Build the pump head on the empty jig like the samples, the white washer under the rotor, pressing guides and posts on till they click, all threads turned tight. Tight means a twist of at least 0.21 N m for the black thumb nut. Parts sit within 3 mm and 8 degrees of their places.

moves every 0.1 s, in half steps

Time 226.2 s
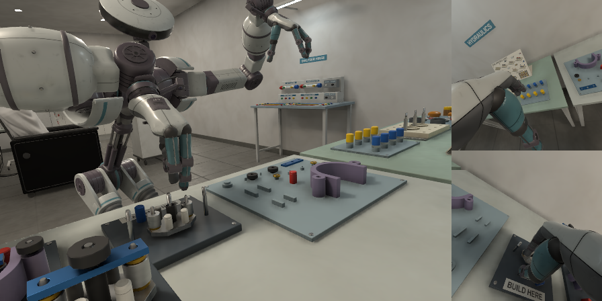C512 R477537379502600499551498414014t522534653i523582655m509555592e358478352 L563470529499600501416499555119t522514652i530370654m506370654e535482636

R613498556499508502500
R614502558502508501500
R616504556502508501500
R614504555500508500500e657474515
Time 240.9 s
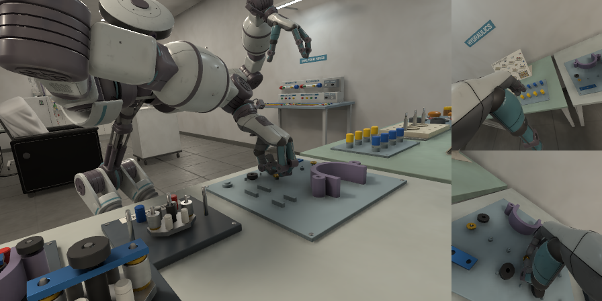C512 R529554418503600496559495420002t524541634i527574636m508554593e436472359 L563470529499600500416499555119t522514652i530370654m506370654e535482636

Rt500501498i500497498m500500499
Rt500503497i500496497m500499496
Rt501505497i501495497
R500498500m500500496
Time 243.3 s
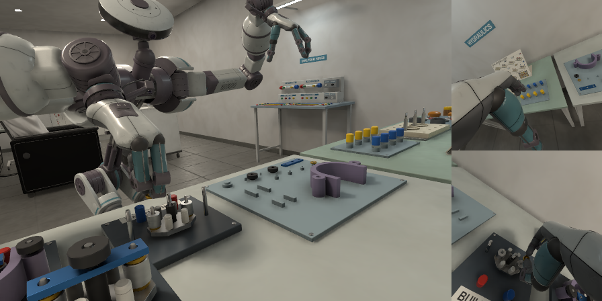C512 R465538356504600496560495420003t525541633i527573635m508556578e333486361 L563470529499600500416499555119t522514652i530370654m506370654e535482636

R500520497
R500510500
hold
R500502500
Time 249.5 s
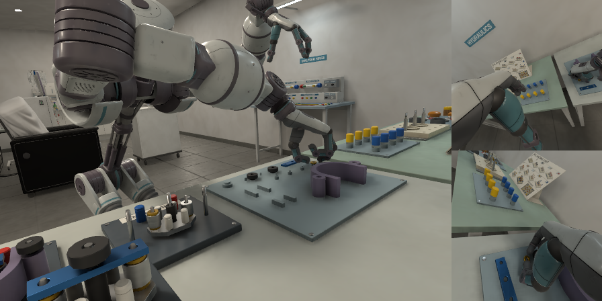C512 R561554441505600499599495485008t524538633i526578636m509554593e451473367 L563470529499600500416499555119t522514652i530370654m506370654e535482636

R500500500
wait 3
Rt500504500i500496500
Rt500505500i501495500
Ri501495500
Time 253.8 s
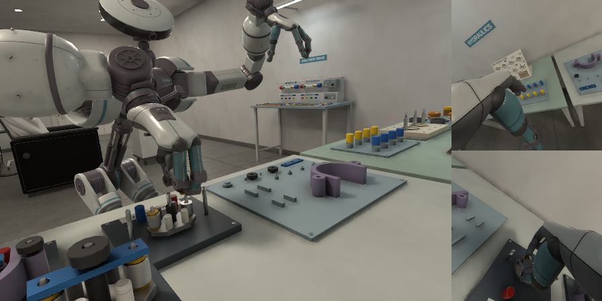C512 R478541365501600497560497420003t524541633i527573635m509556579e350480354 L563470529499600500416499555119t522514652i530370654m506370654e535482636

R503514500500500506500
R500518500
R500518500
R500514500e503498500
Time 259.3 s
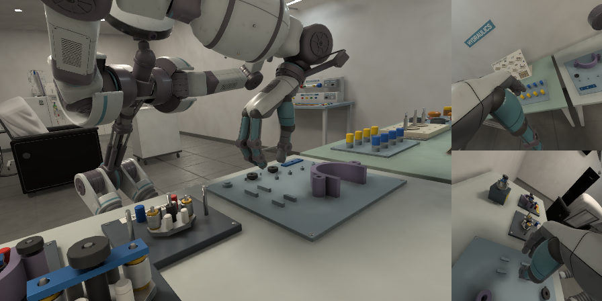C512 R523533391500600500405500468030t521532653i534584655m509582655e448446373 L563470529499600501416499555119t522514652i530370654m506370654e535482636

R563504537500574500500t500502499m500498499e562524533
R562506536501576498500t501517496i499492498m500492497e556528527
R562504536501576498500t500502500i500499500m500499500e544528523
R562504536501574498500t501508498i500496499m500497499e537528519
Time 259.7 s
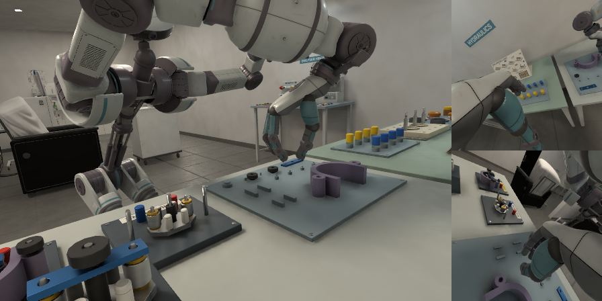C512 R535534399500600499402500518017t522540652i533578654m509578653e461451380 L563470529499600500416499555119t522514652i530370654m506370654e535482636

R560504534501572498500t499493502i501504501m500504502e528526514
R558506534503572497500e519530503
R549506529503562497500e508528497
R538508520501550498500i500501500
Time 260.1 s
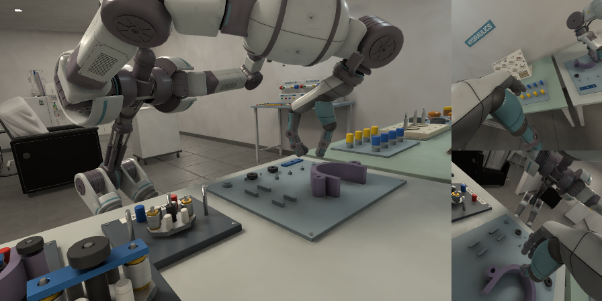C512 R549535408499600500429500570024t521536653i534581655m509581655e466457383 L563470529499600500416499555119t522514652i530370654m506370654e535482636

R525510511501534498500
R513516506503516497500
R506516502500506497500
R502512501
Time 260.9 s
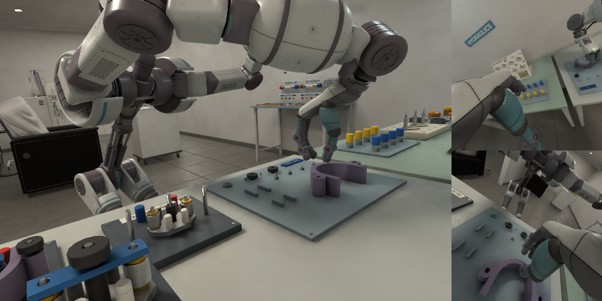C512 R553539410500600500442500581025t521535653i534581654m509581655e467460382 L563470529499600500416499555119t522514652i530370654m506370654e535482636

R500516497
R501530496500502500500
R500536497
R500534500
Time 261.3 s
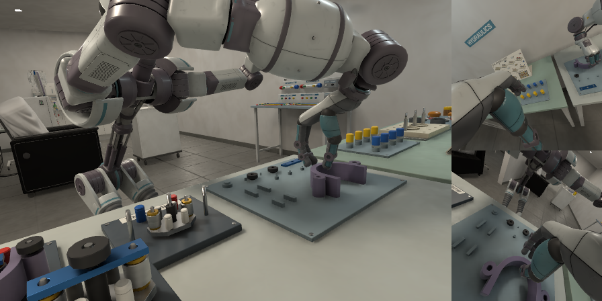C512 R553543409500600500442500582025t521535653i534581654m509581655e467462382 L563470529499600500416499555119t522514652i530370654m506370654e535482636

R500526500
R500512500
R500504500
hold
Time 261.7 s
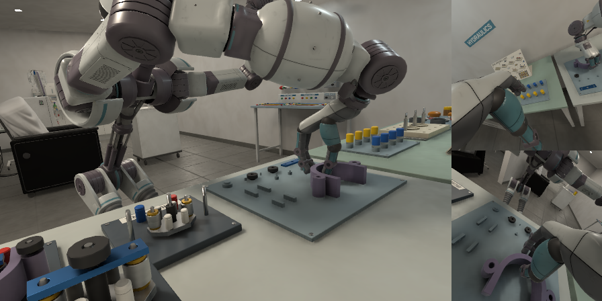C512 R553547409500600500442500582025t521535653i534581654m509581655e467464382 L563470529499600500416499555119t522514652i530370654m506370654e535482636

hold
hold
Rt500504500i500497500m500496500
Rt500506500i500496500m500495500
Ri500495500m500494500
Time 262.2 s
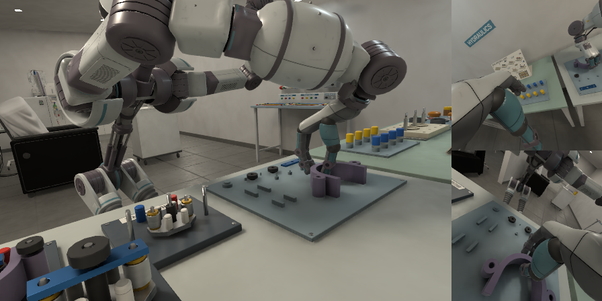C512 R553547409500600500442500582018t521539653i534578654m509577655e467464382 L563470529499600500416499555119t522514652i530370654m506370654e535482636

Rt500505500i500495500m500494500
Rt500505500i500495500m500494500
Rt500505500i500495500m500494500
Rt500500499i500495500m500500499
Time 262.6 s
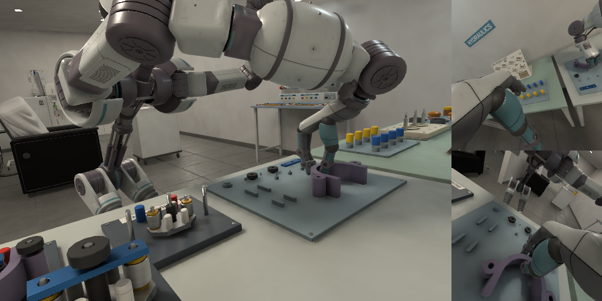C512 R553547409500600500442500582009t521543654i534572655m509572655e467464382 L563470529499600500416499555119t522514652i530370654m506370654e535482636

Rt500500499i500497500m500501499
Rt501514496i499495498m499493497
Rt503526491i498491496m499487495
Rt504535486i497486494m499483493
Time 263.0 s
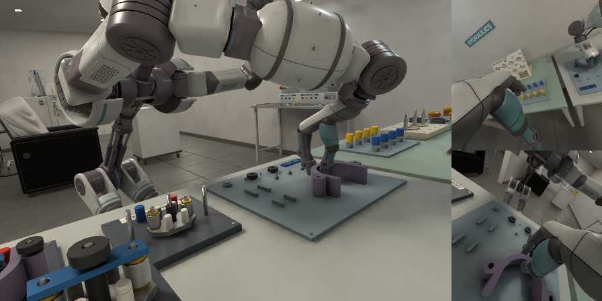C512 R553547409500600500442500582006t521545653i534571654m509571654e467464382 L563470529499600500416499555119t522514652i530370654m506370654e535482636

Rt504533486
Rt504532487
hold
R498486499m497484492
R495464496
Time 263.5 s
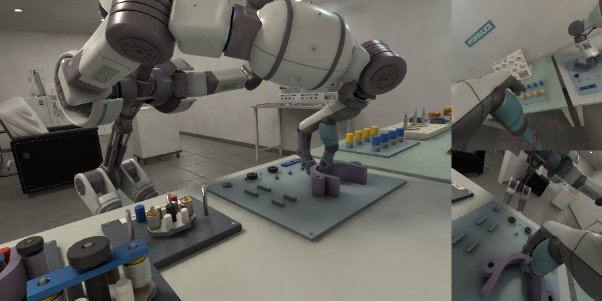C512 R553547409500600500442500582005t522545653i534571654m510571655e467464381 L563470529499600500416499555119t522514652i530370654m506370654e535482636

R482454487500482500500
R463464473500452500500e495472503
R448476460500432500500
R442482454499424502500
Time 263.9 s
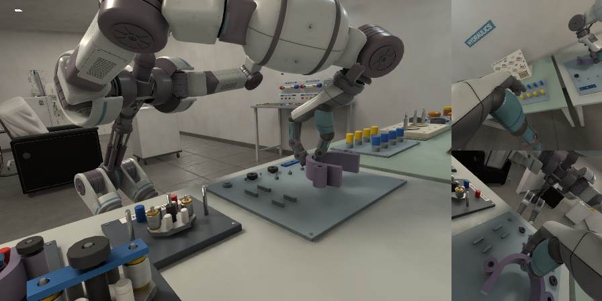C512 R548539405501600500425500566005t521545653i534571654m508570654e464459381 L563470529499600500416499555119t522514652i530370654m506370654e535482636

R437486450499422502500
R436486449499420502500e465468482
R436484449497420500500e456460480
R436484452497422500500
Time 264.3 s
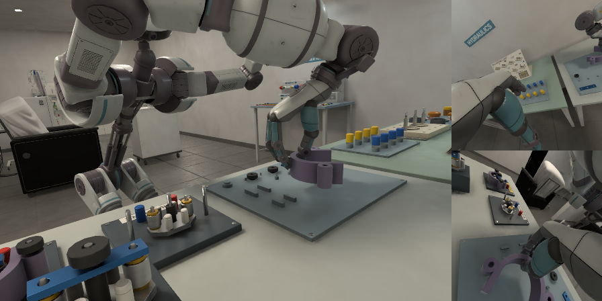C512 R533536392501600501400501506005t521545653i534571654m508570654e456452376 L563470529499600500417499555119t522514652i530370654m506370654e535482636

R436484452497422500500
R436486449499420502500
R434486448499420502500e416466466
R434486450499422502500
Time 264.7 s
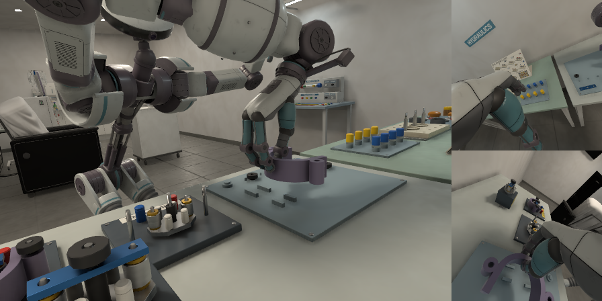C512 R521533383501600501410501456005t521545653i534571654m508570654e440446368 L563470529499600500416499555119t522514652i530370654m506370654e535482636

R436484452498422499500
R434486450500422500500
R436484449501422498500e366496462
R436486449501422498500e352504466
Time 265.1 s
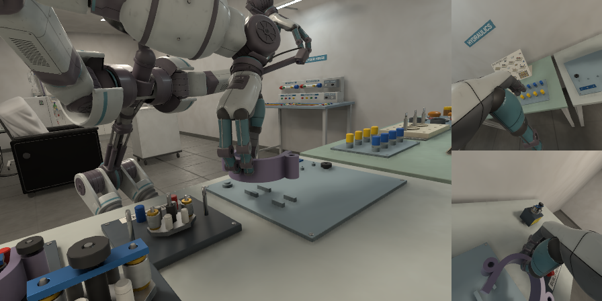C512 R505530371500600502457502410005t521545653i534571654m508570654e414444360 L563470529499600500417499555119t522514652i530370654m506370654e534482636

R434484450501422498500e341520469
R434484450503422500500e335538475
R436484449503422500500e329556483
R437486450503424497500e328574493
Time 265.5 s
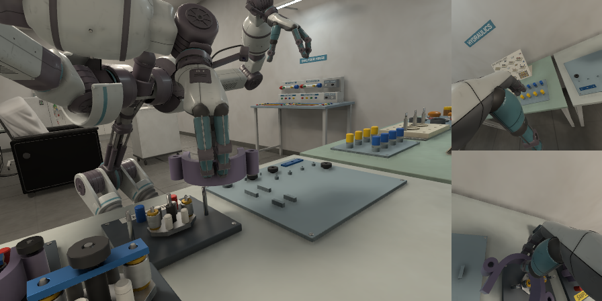C512 R491527360498600503515503401005t521545653i534571654m508570654e379451354 L563470529499600500417499555119t522514652i530370654m506370654e534482636

R443488456503430497500t503531487i497485494e347584502
R454490462503442497500e380588507
R467498471501458498500e417576507
R480510483501476498500e455550506
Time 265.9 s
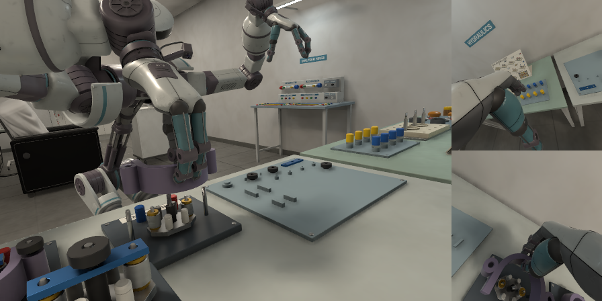C512 R482525352498600503553504415005t521545653i534571654m508570654e353468355 L562470529499600500416499555119t522514652i530370654m506370654e535482636

R492514493503490500500e480528501
R498512499e496516499
Re501510498
R500502500500500500500
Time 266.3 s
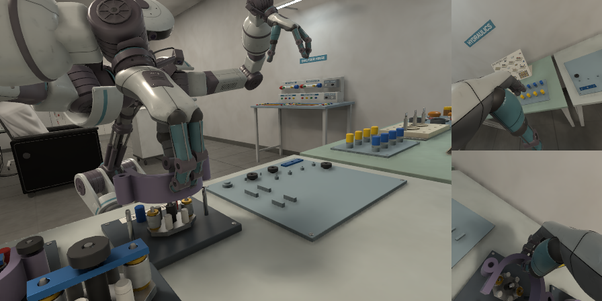C512 R480528351498600504559504420005t521545653i534571654m508570654e350473355 L563470529499600500416499555119t522514652i530370654m506370654e535482636

hold
hold
hold
hold
R502508501498498499500e498512499
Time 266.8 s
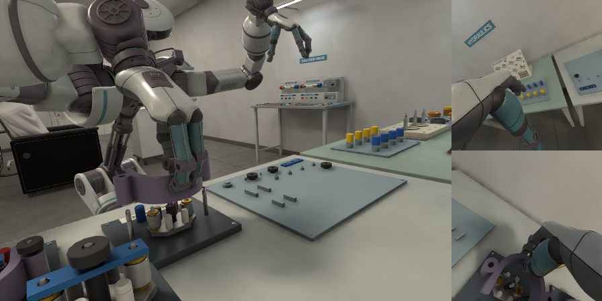C512 R480528351498600503559504420005t521545653i534571654m508570654e350473355 L563470529499600500416499555119t522514652i530370654m506370654e535482636

R502516501496494499500e498520499
R502518501e498514499
R500512500e498512499
R500508500
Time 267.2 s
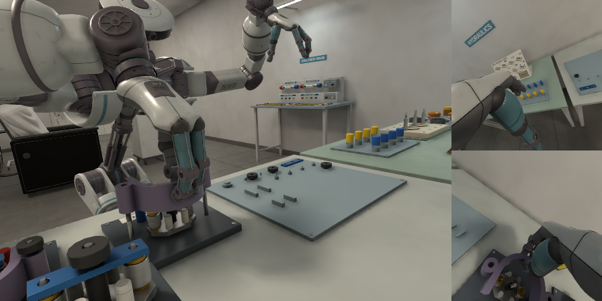C512 R480531351498600501562502421005t521545653i534571654m508570654e350476354 L563470529499600500416499555119t522514652i530370654m506370654e535482636

R500508500
hold
R500502500
Rt502531487m499484491
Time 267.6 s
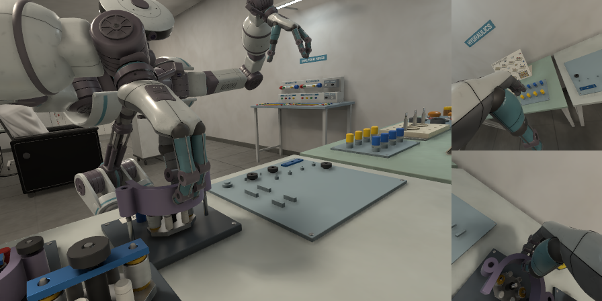C512 R480532351498600501561502421005t521545653i534571654m508570654e350477354 L563470529499600500416499555119t522514652i530370654m506370654e535482636

hold
hold
R500518500
R500538500502500501500
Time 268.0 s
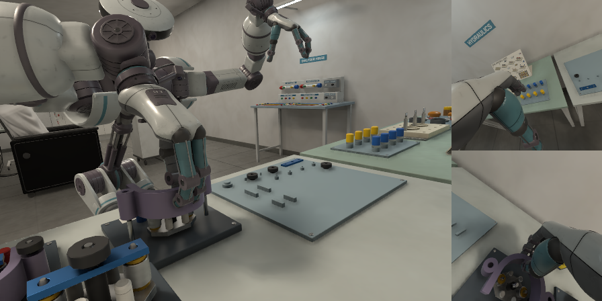C512 R480535351498600502561503421005t521545653i534571654m508570654e350477354 L563470529499600500416499555119t522514652i530370654m506370654e535482636

R498550499
R501552498
R500540500
R499522502
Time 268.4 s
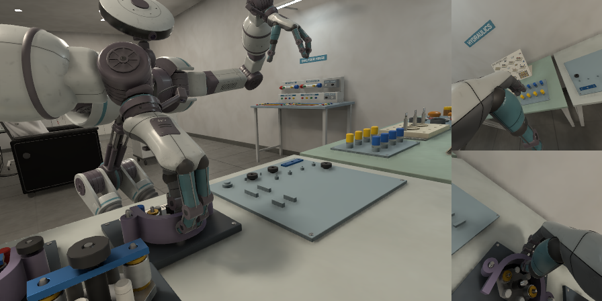C512 R480545350497600502561503421005t521545653i534571654m508570654e351480354 L563470529499600500416499555119t522514652i530370654m506370654e535482636

R499508502
R500502500
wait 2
Rt501523491i498489495m500488494
Rt500508498i499496499m500496498
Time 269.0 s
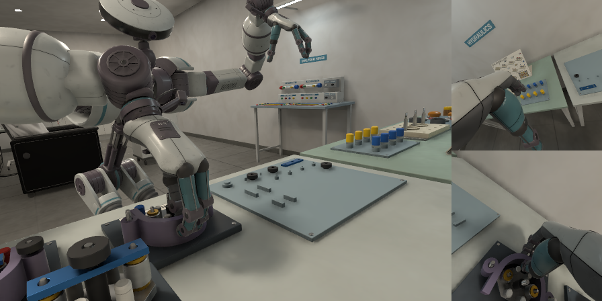C512 R480546351498600502561503421005t521545653i534571654m508570654e351480354 L563470529499600500416499555119t522514652i530370654m506370654e535482636

Rt500499500i500501500m499500500
Rm499500500
R500500500i500501500m500501500
Rt500500499i500501500
Rt500498500i500503500m500503500
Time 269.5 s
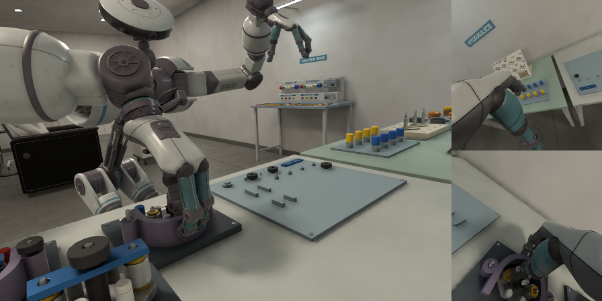C512 R480546351498600502561503421010t521542653i534573655m508573655e351480354 L563470529499600500416499555119t522514652i530370654m506370654e535482636

Rt500495500i500506500m500506500
Ri500505500
Ri500502500m501503500
Rt501500500
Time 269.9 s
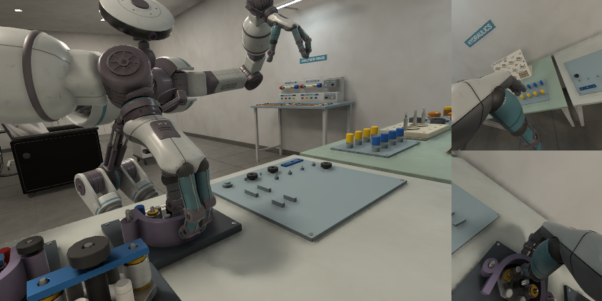C512 R480546351498600502561503421020t521538653i534578655m509578655e351480354 L563470529499600500416499555119t522514652i530370654m506370654e535482636

R501500498
R503496497
R503478497
R503458503e502484501
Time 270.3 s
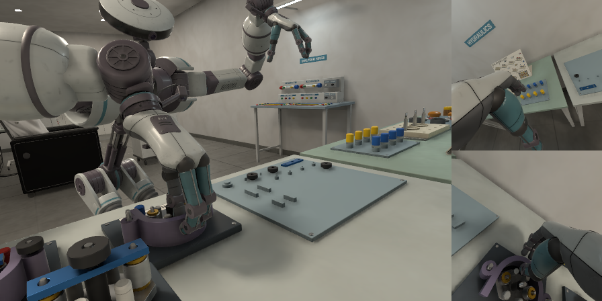C512 R481542350498600502561503421019t521538653i534577655m509578655e351480354 L563470529499600500416499555119t522514652i530370654m506370654e535482636

R510442522500498500500e514476499
R522436548500496500500e524474494
R535464578500492500500e546472490
R546500599498490499500e567470487
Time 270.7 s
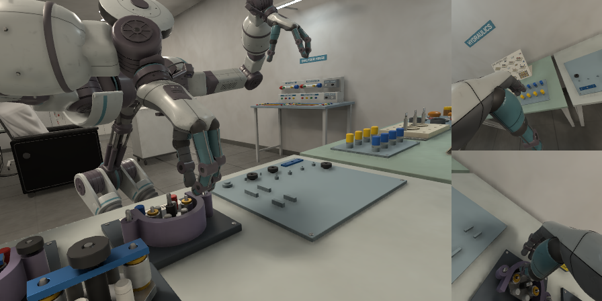C512 R486533363498600502565502424019t521538653i534577655m509578655e356474353 L563469529499600500416499555119t522514652i530370654m506370654e535482636

R551518609498490499500
R551518609500490500500
R550518607500490500500e599476491
R551516609501490498500e599470493
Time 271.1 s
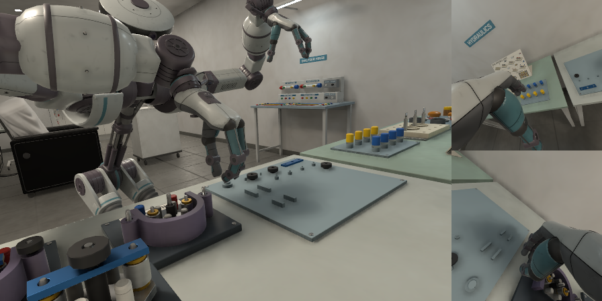C512 R497537386499600500570501429019t522538653i534577655m509578655e376469350 L563470529499600501416499555119t522514652i530370654m506370654e535482636

R550516610501488498500
R548516609500488500500
R547518605498490499500e613482508
R545516598500492497500e607482514
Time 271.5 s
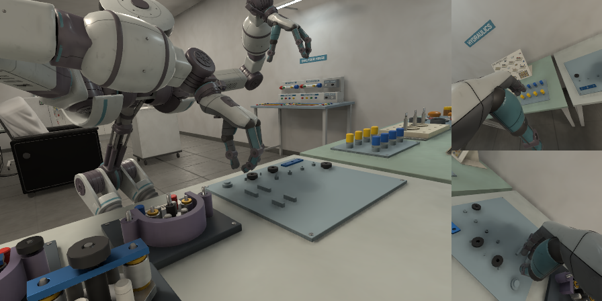C512 R508540410500600500576500434019t522538653i534577655m509578655e400464351 L563470529499600501416499555119t522514652i530370654m506370654e535482636

R539512582501492498500
R530510563501494498500
R517516536501496498500
R507522517
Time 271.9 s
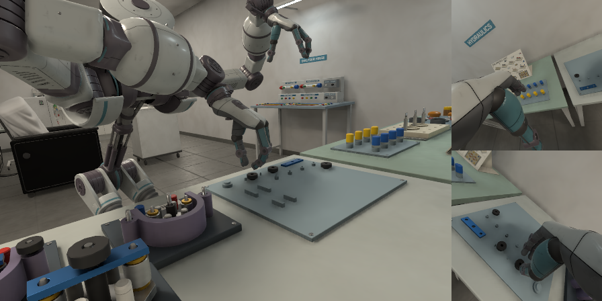C512 R514544422500600500578500437019t522538653i534577655m509578655e417463354 L563470529499600500416499555119t522514652i530370654m506370654e535482636

R502516504
R500508500
hold
R500502500
hold
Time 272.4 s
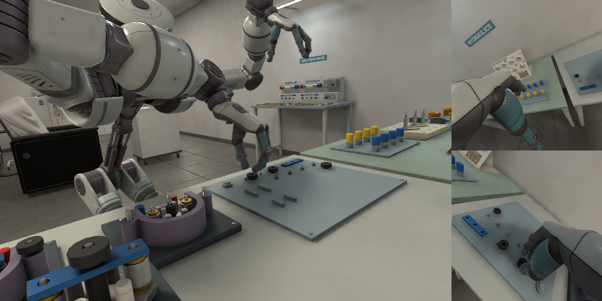C512 R514545422500600500578500437019t522538653i534577655m509578655e418465354 L563470529499600500416499555119t522514652i530370654m506370654e535482636

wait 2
Rt500497500i500503500m500503500
Rt500493500i500507500m500507500
Rt500491500i500509500m500508500
Rm500506500
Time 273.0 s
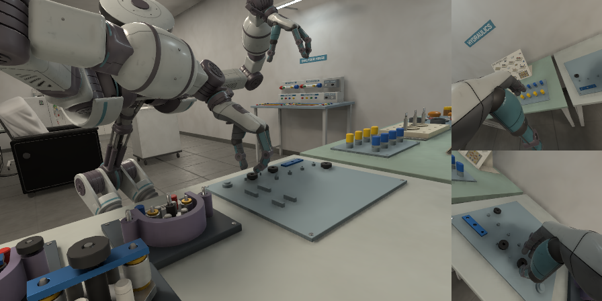C512 R514545422500600500578500437030t521533653i534583654m509584655e418465354 L563470529499600500416499555119t522514652i530370654m506370654e535482636

hold
hold
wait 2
R500508500
R500522500
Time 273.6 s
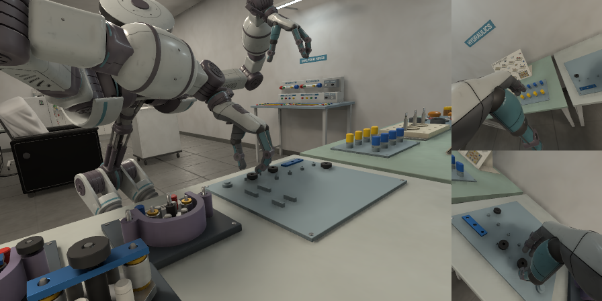C512 R514546422501600500578500437037t521529653i534587655m509587655e418465354 L563470529499600500416499555119t522514652i530370654m506370654e535482636

R500528500
R500522500e507506501
R500512500
hold
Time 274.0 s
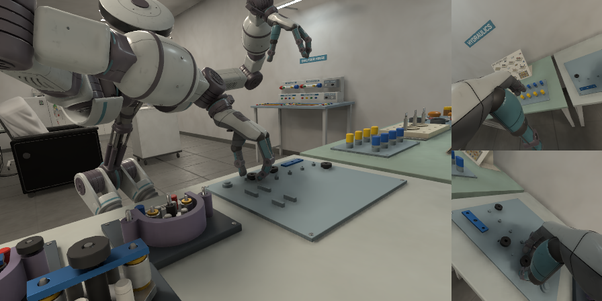C512 R514550422500600500578500437037t521529653i534587655m509587655e419467354 L563469529499600500417499555119t522514652i530370654m506370654e534482636

hold
hold
hold
Rt500505500i500497500m500496500
Rt500506500i500495500m500495500
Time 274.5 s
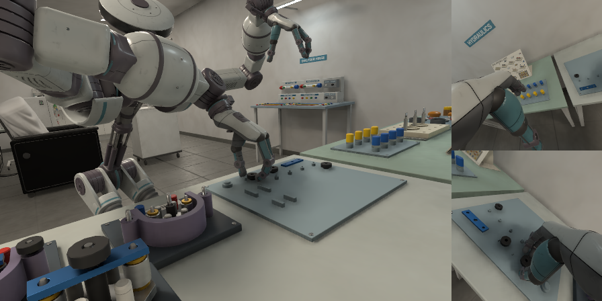C512 R514551422500600500578500437036t521530653i534586655m509586655e419467354 L563470529499600500416499555119t522514652i530370654m506370654e534482636

Rt500506500m500495500
Rt500505500i500495500m500495500
Rt500504500i500495500m500495500
Rt500504500i500495500m500495500
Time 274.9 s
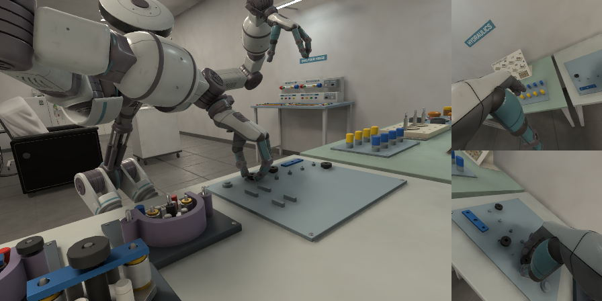C512 R514551422500600500578500437023t522536654i534580655m509580655e419467354 L563470529499600500416499555119t522514652i530370654m506370654e534482636

Rt500499500i500495500m500500499
Rt500507498i499498499m500497498
Rt501514496i499496498m499494497
hold
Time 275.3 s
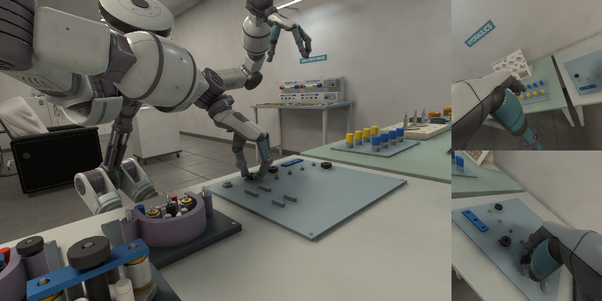C512 R514551422500600500578500437022t521536653i534578655m509579654e419467354 L563470529499600500416499555119t522514652i530370654m506370654e534482636

R498488499i499495499
R495468493i499495499
R477456472500496500500
R451458441499492502500t500511497
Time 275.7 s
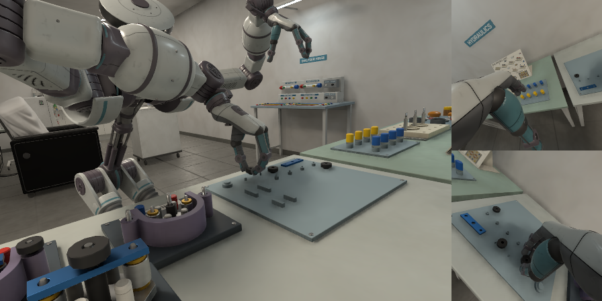C512 R512545419500600500579500438020t522538653i533579655m509579654e413465353 L563470529499600500416499555119t522514652i530370654m506370654e534482637

R431464415500490500500e350504480
R423470403500488500500t500512497i499494498e330516487
R421474402500488500500t501513496i499493498m500493498e323528496
R424476402500488500500t501515496m500492498e328538509
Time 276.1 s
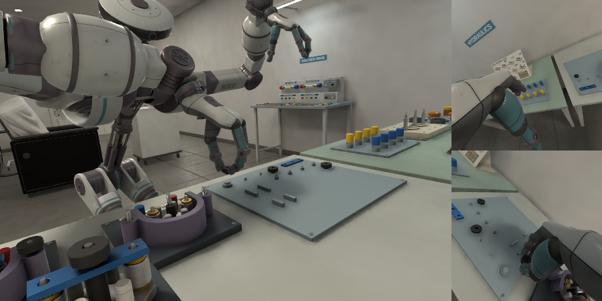C512 R496538399500600500584500445019t522538653i533578654m509579654e378468350 L563470529499600500417499555119t522514652i530370654m506370654e534482636

R424476402500488500500t501516495i499493498m500492497e340546522
R421476402502488501500e352548532
R421476402502488501500
R424476402500488500500
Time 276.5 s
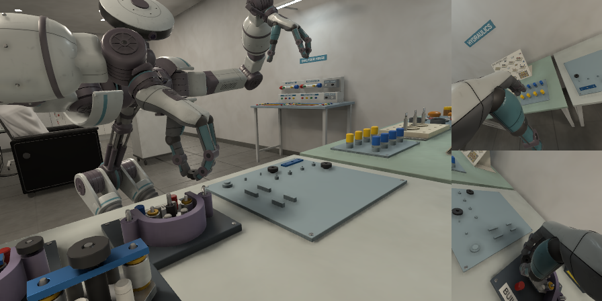C512 R479533378501600501589500453019t522539653i534578654m509578654e344479356 L563470529499600500417499555119t522514652i530370654m506370654e534482636

R424478402499490502500
R424476404499490502500
R433484415499490502500
R446498431500490500500
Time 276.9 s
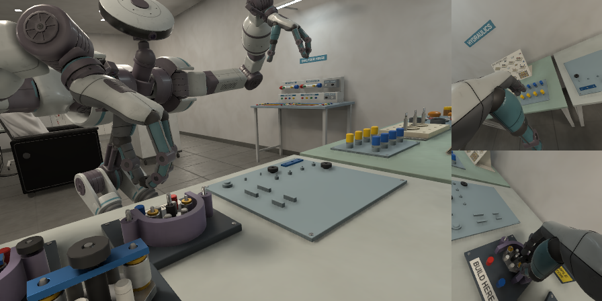C512 R463528357501600500592500461019t522539653i534578654m509578654e325489365 L563470529499600500417499555119t522514652i530370654m506370654e534482636

R464512453
R483524477499498502500
R495524493
R501516498
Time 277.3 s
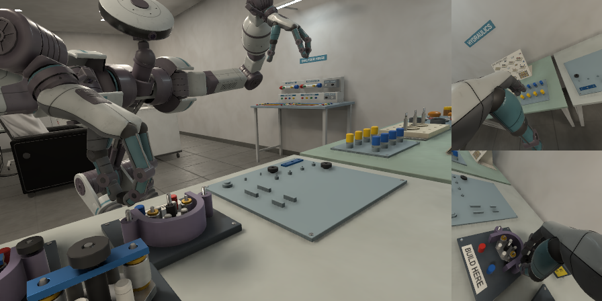C512 R458532351500600500593500463019t522539653i534578654m509578654e320492368 L563470529499600500416499555119t522514652i530370654m506370654e535482636

hold
R500502500
hold
R500502500
hold
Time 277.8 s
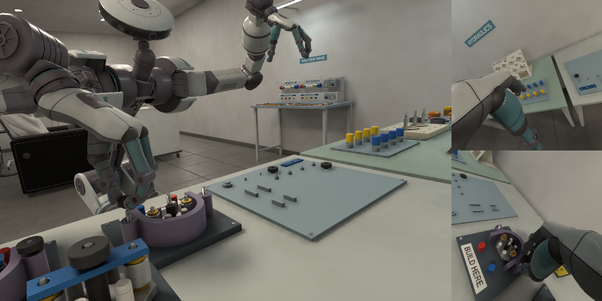C512 R458533351500600500593500463019t522539653i534578654m509578654e320492368 L563470529499600500416499555119t522514652i530370654m506370654e535482636

hold
Rt500515496i499492498
R499502502498500499500
R497504503494500498500
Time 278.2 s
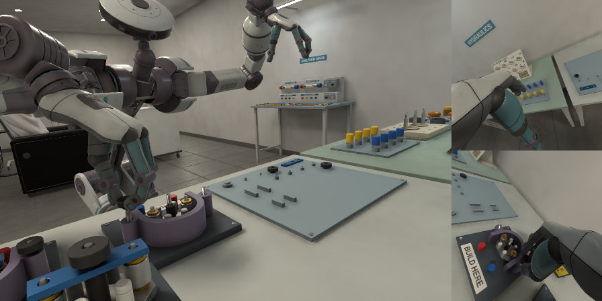C512 R458534351501600499593499463019t521539653i534578654m509578654e320492369 L563470529499600500416499555119t522514652i530370654m506370654e535482636

R496510502494500498500
R497516500498500499500
R500518500503500500500
R501516498506500502500
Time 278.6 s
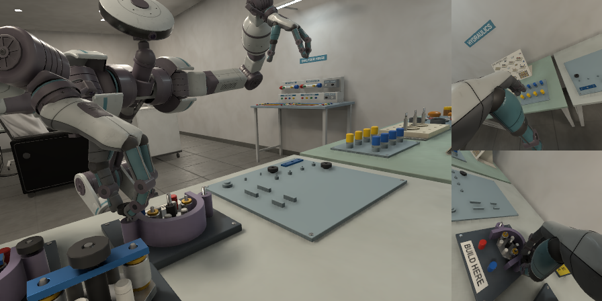C512 R457537351501600499593498463019t521539653i534578654m509578654e318492370 L563470529499600500416499555119t522514652i530370654m506370654e535482636

R501512498506510502500t500513496i499494498m500493498
R503504500502526501500
R503502500500544500500t500515496i499494498
R503504500500560500500t501516495i499493498m500492497
